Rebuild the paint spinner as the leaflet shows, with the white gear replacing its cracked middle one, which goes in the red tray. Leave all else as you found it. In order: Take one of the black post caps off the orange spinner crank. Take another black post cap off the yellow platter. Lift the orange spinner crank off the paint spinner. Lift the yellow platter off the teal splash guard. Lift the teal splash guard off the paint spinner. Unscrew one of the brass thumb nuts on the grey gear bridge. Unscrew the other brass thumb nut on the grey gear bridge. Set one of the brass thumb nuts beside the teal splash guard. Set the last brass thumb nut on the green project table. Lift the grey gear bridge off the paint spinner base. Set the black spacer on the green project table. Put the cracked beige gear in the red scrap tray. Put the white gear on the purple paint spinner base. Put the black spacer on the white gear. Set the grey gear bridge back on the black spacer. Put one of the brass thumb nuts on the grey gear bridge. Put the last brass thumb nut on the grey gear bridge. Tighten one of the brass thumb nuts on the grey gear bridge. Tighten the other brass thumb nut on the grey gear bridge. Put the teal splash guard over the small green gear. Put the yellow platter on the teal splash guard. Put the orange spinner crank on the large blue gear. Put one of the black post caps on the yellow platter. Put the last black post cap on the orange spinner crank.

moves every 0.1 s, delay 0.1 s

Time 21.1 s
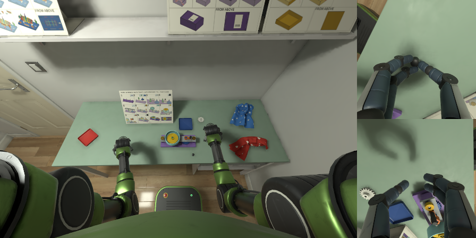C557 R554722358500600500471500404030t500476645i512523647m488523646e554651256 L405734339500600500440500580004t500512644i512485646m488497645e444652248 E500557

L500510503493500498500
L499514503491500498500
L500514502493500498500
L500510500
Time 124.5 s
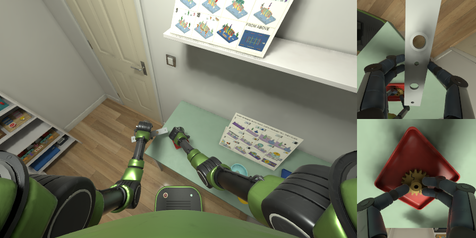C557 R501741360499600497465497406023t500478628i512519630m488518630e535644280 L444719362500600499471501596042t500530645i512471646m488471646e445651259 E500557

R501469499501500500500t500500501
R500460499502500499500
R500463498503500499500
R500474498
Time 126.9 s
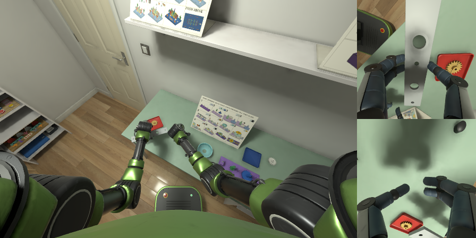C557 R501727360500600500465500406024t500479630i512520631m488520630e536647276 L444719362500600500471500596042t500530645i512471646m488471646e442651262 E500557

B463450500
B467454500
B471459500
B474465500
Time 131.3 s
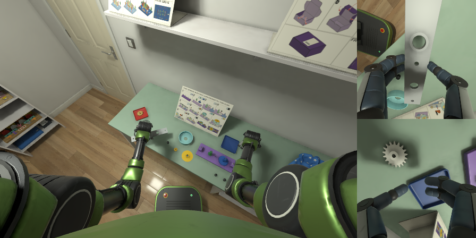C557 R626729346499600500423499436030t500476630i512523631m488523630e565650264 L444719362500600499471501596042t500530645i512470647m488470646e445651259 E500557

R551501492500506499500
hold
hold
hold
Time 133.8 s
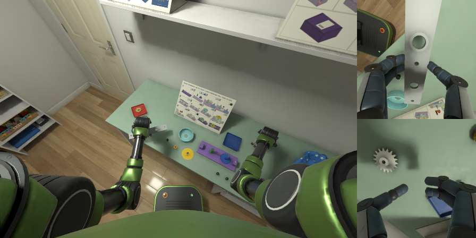C557 R641716344500600500419500441030t500476630i512523631m488523630e571648268 L444705362500600500471500596042t500530645i512470647m488470646e444651259 E500557

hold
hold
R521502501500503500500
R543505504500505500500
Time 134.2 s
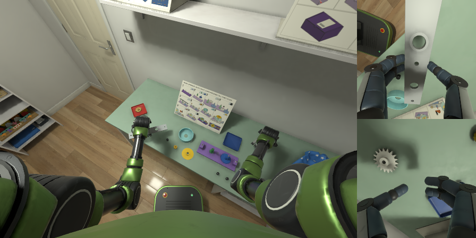C557 R642715344500600500419500441030t500476630i512523631m488523630e571648268 L444705362500600499471501596042t500530645i512470647m488470646e444651259 E500557

R559508506500507500500
R560512506500507500500
R544519503
R524525501
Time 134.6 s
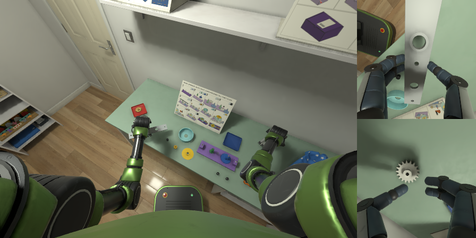C557 R659719346499600500415499447030t500476630i512523631m488523630e582643276 L444705362500600499471501596042t500530645i512470647m488470646e444651259 E500557

R509526499
R501521499
R499513499
R499507499
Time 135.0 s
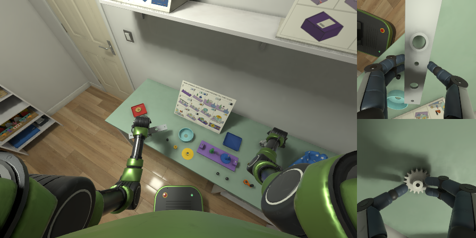C557 R663727346500600500414500448030t500476630i512523631m488523630e590638281 L444705362500600499471501596042t500530645i512470647m488470646e444651259 E500557

hold
hold
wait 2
Rt500504500i500495500m500495500
hold
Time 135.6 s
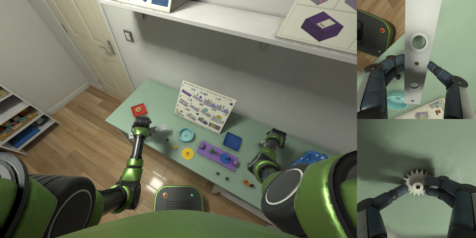C557 R663728346500600500414500448030t500476629i512523631m488523630e590638282 L444705362500600499471501596042t500530645i512470647m488470646e444651259 E500557

Rt500504500i500495500m500495500
Rt500504501i500495500m500495500
Rt500504501i500499500m500495500
Rt500504501m500495500
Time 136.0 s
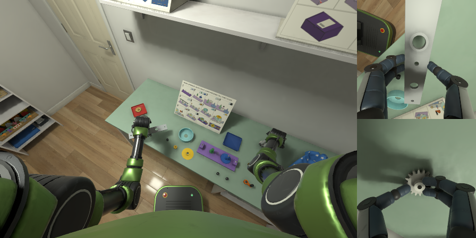C557 R663728346500600500414500448019t500481629i512518631m488518631e590638282 L444705362500600499471501596042t500530645i512470647m488470646e444651259 E500557

Rt500500499i500499499m500500499
Rt500501499i500497499m500499499
Rt500502498i500495498m500497498
Rt500501499i500497499m500498499
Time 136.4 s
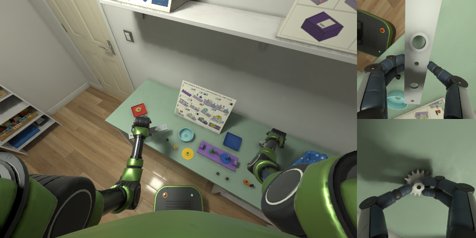C557 R663728346500600500414500448016t500484628i512517630m488516630e590638282 L444705362500600499471501596042t500530645i512470647m488470646e444651259 E500557

R499496499i500498499
R499490499
R499479499t500502500i500497500m500498500
R499465499
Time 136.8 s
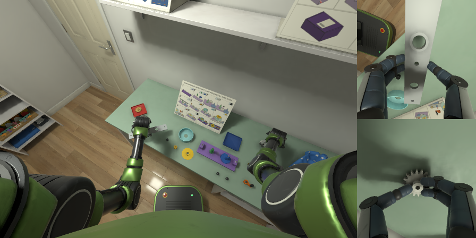C557 R663727346500600500414500448014t500484628i512515630m488515630e590638282 L444705362500600499471501596042t500530645i512470647m488470646e444651259 E500557

R499452499t500503499
R499441499t500503499i500497499m500497499
R499447498t500504498i500497498
R499464499i500496498
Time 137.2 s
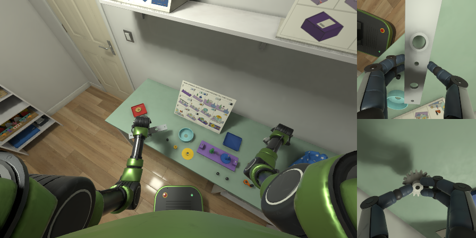C557 R663712346500600500414500448012t500485628i512515631m488514630e586641278 L444705362500600499471501596042t500530645i512470647m488470646e444651259 E500557

Rm500497499
hold
R499497499m500496498
hold
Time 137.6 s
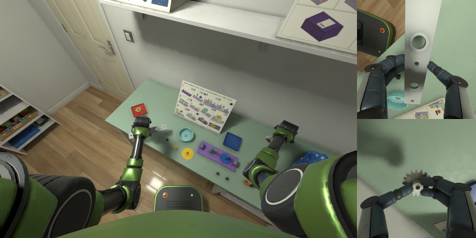C557 R663706346500600500414500448011t500486628i512515631m488514630e585641277 L444705362500600499471501596042t500530645i512470647m488470646e444651259 E500557

Rt500503499m500497498
Rt500502500i500497499m500498499
hold
hold
R499500499i500497498 L499500499
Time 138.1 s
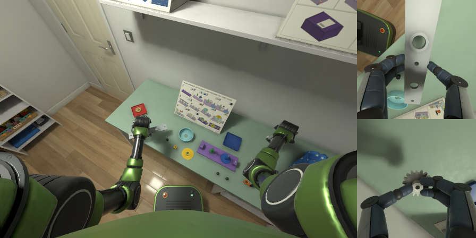C557 R663706346500600500414500448011t500485628i512515631m488513630e585641277 L444705362500600499471501596042t500530645i512470647m488470646e444651259 E500557

Re501493501 Le500494501
Re502487502 Le500488501
Re502480503 L499500499e500481501
Re503476503 Le500478502
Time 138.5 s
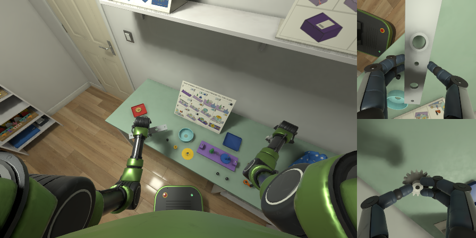C557 R663707346500600500414500448012t500485628i512515631m488513630e585641277 L444706362500600499471501596042t500530645i512470647m488470646e444651259 E500557

Re504473504 Le500476502
Re504473504 Le500476503
Re504474504 L499499499e500477503
R499498499e504478504 Lt500484496m500514496e500481503
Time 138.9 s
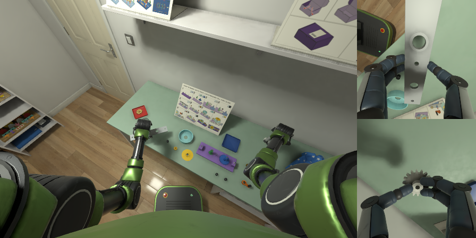C557 R663715346500600500414500448012t500485628i512515631m488513630e586641278 L444713362500600499471501596042t500530645i512470647m488470646e444651259 E500557

Re503483503 L499498499
hold
hold
hold
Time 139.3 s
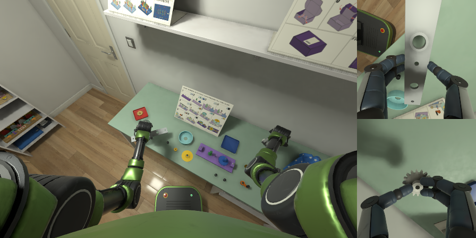C557 R663720346500600500414500448012t500485628i512515631m488513630e587640279 L444718362500600499471501596042t500530645i512470647m488470646e444651259 E500557

hold
B499500497
B497499488
B494497474
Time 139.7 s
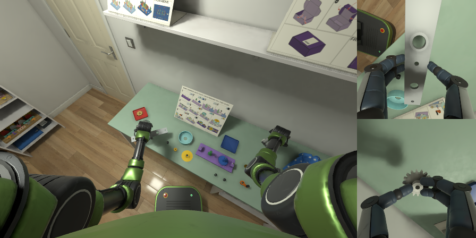C557 R663720346500600500414500448012t500485628i512515631m488513630e587640279 L444719361500600499471501596042t500530645i512470647m488470646e444651259 E500557

B490496459
B487495447
B484494438
R501498498501500500500 B482493431
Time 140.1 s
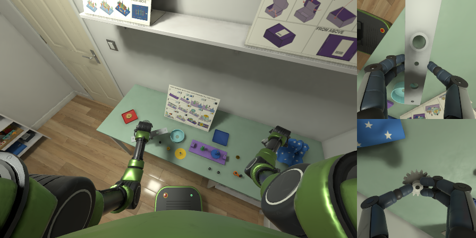C557 R663720345500600500414500448012t500485628i512515631m488513630e586640281 L444718361500600499471501596042t500530645i512470647m488470646e443651258 E500557

B481493427
R499498500 B482493426
R498498500 B483493429
B484494435
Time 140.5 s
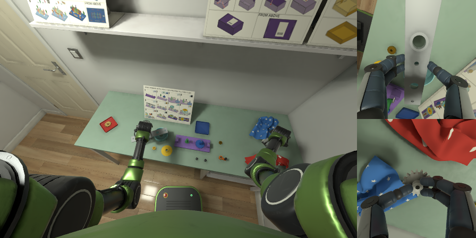C557 R663720346500600501414500448012t500485628i512515631m488513630e585640283 L444718362500600499471500596042t500530645i512470647m488470646e443651259 E500557

B486495444
B489496456
B493497469
B496498484
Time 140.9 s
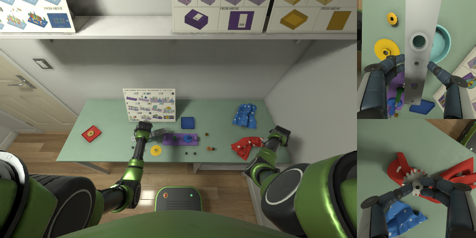C557 R662720346500600501414500448012t500485628i512515631m488513630e586640281 L443718362500600499471500596042t500530645i512470647m488470646e443651260 E500557

hold
hold
hold
hold
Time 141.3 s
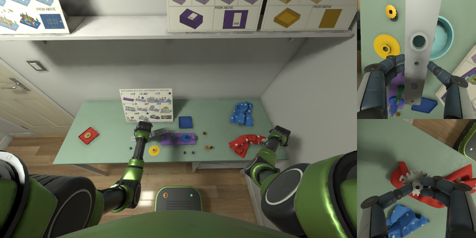C557 R663720346500600500414500448012t500485628i512515631m488513630e587640279 L444719362500600499471501596042t500530645i512470647m488470646e444651259 E500557

hold
R477498500500498500500
R455497504500496500500
R436496506499494500500
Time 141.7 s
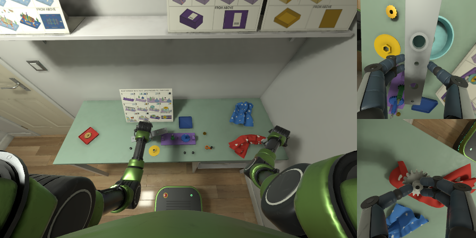C557 R660720346500600501415500448012t500485628i512515631m488513630e586640279 L444718362500600499471500596042t500530645i512470647m488470646e444651259 E500557

R429495506499493500500
R426496506499493500500t500503499m500497498
R427497506500493501500i500496498
R427497506500493501500t500504498
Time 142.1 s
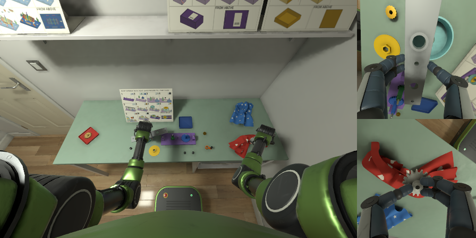C557 R638719349501600499419500441012t500485628i512515631m488513630e574647272 L444718362500600499471501596042t500530645i512470647m488470646e445651259 E500557

R428497506500493501500
R428496506499493501500i500495498m500496498
R428496506499493501500
R427496506499493501500
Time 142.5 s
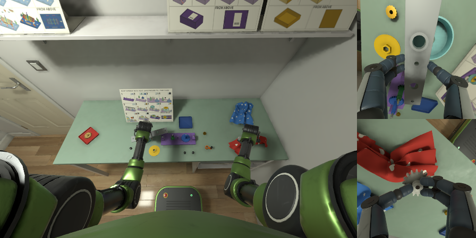C557 R615718351500600499424499435011t500485628i512515631m488513630e563650265 L444718362500600499471501596042t500530645i512470647m488470646e444651259 E500557

R427497505500493501500
R427497506500492501500
R428497506500492501500
R428497506499493501500
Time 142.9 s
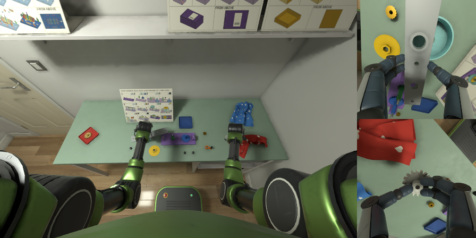C557 R592717353500600499429499429011t500485628i512514631m488513630e558651259 L444718362500600499471501596042t500530645i512470647m488470646e445651259 E500557

R428497506499493501500
R428497506499493501500
R428497506500493502500
R428496506500493502500
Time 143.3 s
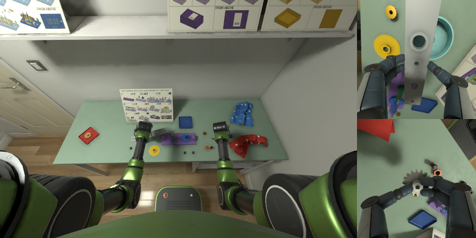C557 R569716355500600497435498424011t500485628i512514631m488513630e555651257 L444718362500600499471501596042t500530645i512470647m488470646e445651259 E500557

R428496506500493502500
R428496506499493501500
R428497506499493501500
R428497506499493501500
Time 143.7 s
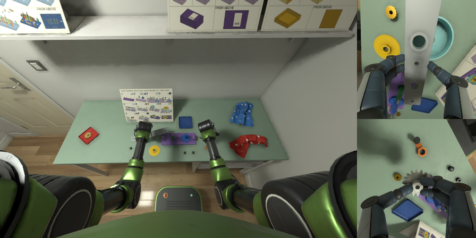C557 R546715358499600497441497419011t500485628i512514631m488513630e553651260 L444718362500600499471501596042t500530645i512470647m488470646e445651259 E500557

R428497506499493501500t500503499m500497498
R428497506500493501500
R428498506500493501500t500504499i500495497m500496498
R429503505500493502500
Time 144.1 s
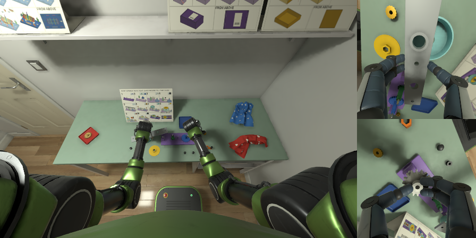C557 R524715360499600496448497415011t500485628i512514631m488513630e548650266 L444718362500600499471501596042t500530645i512470647m488470646e445651259 E500557

R432509505499493502500
R444517504499494501500
R459523503
R476524501500498501500
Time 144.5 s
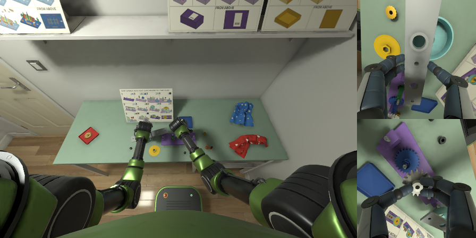C557 R503718362499600495454495411011t500486629i512514631m488513630e540647274 L444718362500600499471501596042t500530645i512470647m488470646e445651259 E500557

R488521500
R496513499
Rt500502499i500496498m500498499
hold
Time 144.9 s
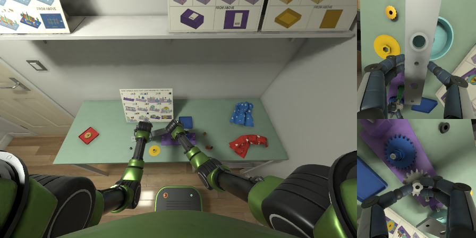C557 R499725362498600495455495411011t500485629i512514631m488513630e536645278 L444718362500600499471501596042t500530645i512470647m488470646e445651259 E500557

hold
R501500499
hold
R501500499
R501503500502500499500
R501507500503501498500
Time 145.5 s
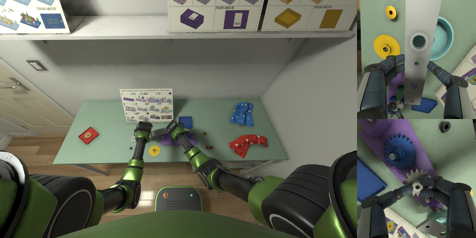C557 R499725362498600495455495411011t500485629i512514631m488513630e536645278 L444719362500600499471501596042t500530645i512470647m488470646e445651259 E500557

R501510500
R500510500
R501509500
R500507499
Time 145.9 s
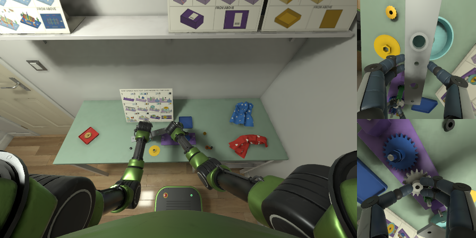C557 R499728363500600498454498411011t500485629i512514631m488513630e535644279 L444718362500600499471501596042t500530645i512470647m488470646e445651259 E500557

hold
R501502499
hold
hold
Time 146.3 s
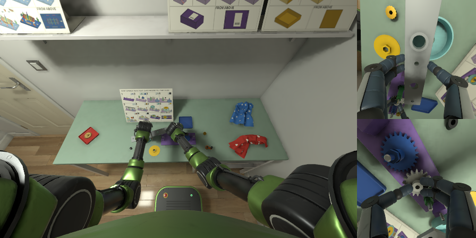C557 R499730363500600498454498411011t500485629i512514631m488513630e535644279 L444718362500600499471501596042t500530645i512470647m488470646e445651259 E500557

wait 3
R501499499
R502499499
hold
hold
R501504499
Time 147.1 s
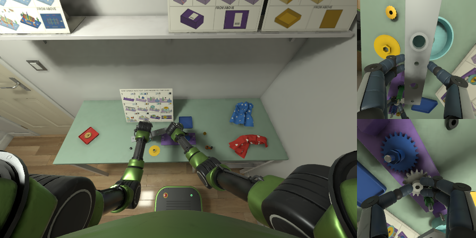C557 R499730363500600498454498411011t500485629i512514631m488514630e535644279 L444718362500600499471501596042t500530645i512470647m488470646e445651259 E500557

R501509499t500503498i500496497m500497498
R501513499t500504498i500495497
R501514499m500496498
R501514499
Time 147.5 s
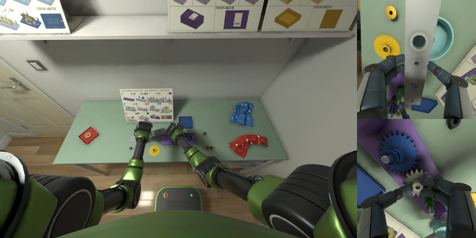C557 R499732363500600498454498411011t500485628i512514631m488514630e534643280 L444718362500600499471501596042t500530645i512470647m488470646e445651259 E500557

R501514499
hold
R502505498t500503499m500497499
hold
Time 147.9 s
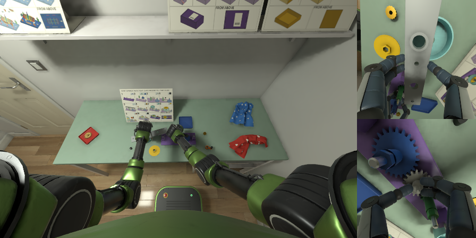C557 R499737363500600498454498411011t500485628i512514631m488514630e533642283 L444718362500600499471501596042t500530645i512470647m488470646e445651259 E500557

Rt500504498m500496498
hold
hold
Rt500502499i500497498m500498499
Rt500500501i500499500m500499500
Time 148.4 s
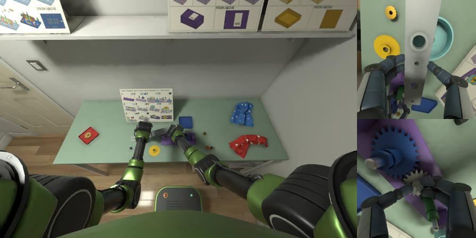C557 R499737363500600498454498411011t500486628i512514631m488514630e533642282 L444719362500600499471501596042t500530645i512470647m488470646e445651259 E500557

Rt500498500i500502500m500502500
Rt500497500i500503500m500503500
R501500499t500496500i500505500m500504500
Rt500492500i500508500m500509500
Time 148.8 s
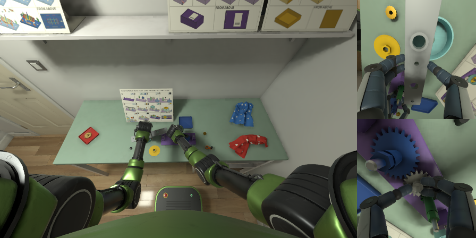C557 R499737362500600498454498411015t500483628i512516631m488516630e533642282 L444719362500600499471501596042t500530645i512470647m488470646e445651259 E500557

Rt500491501
Rt500491501
Rt500493501m500502500
hold
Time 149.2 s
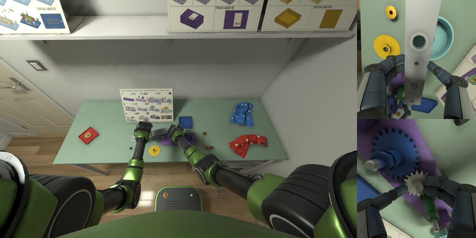C557 R499737363500600498454498411031t500475629i512523631m488523630e533642283 L444718362500600499471501596042t500530645i512470647m488470646e445651259 E500557

R501494499
R501483499t500499500i500499500
R501471499t500504499i500498499m500498499
R501462499501501500500t500503500i500500499m500500501
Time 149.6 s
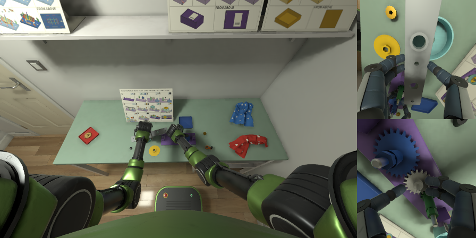C557 R499735362500600498454498411035t500472629i512523631m488524630e533643282 L444719362500600499471501596042t500530645i512470647m488470646e445651259 E500557

R500455499t500501500i500499500m500499500
R500451498502500500500t500503499i500498499m500498499
R500456498502500500500t500501501i500501501m500501500
R501471498m500501500
